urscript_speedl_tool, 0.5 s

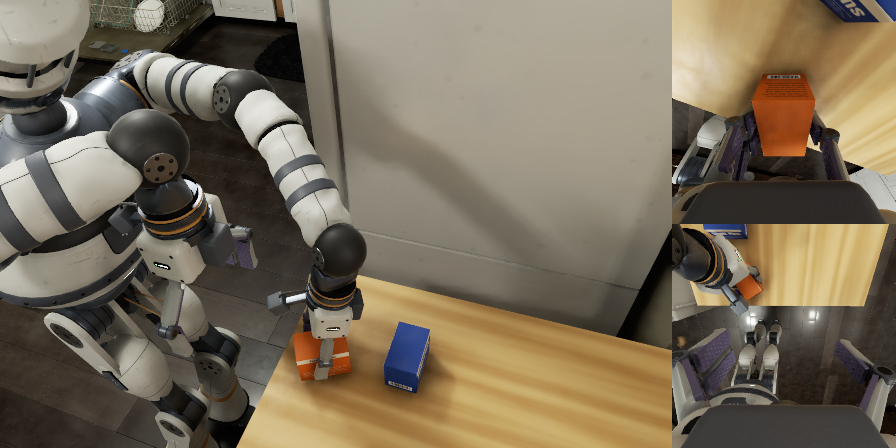R -188 512 379, 0 100 0, -36 0 -93, 120. L -92 745 450, -22 97 -4, 16 0 -99, 55. Camera 781, -6 72 70, 100 9 0

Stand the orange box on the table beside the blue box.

speedl(in_tool([0.000, 0.000, 0.000, 0.00, 0.00, 0.00]), a=5) # right
rq_move(0) # right
speedl(in_tool([-0.013, 0.000, -0.052, 0.00, 0.00, 0.00]), a=5) # left
rq_move(158) # left
